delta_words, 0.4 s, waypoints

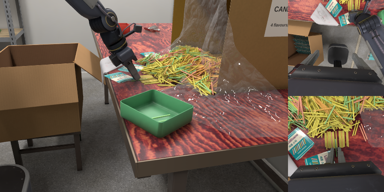R -21 306 847, 46 87 20, 42 -1 -91, 10. L -252 15 906, 0 100 0, 24 0 -97, 110. Camera 327, 1 41 91, 100 -3 0

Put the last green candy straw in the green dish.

R down 5 near 1 tipleft 1 L right 0 tipaway 0
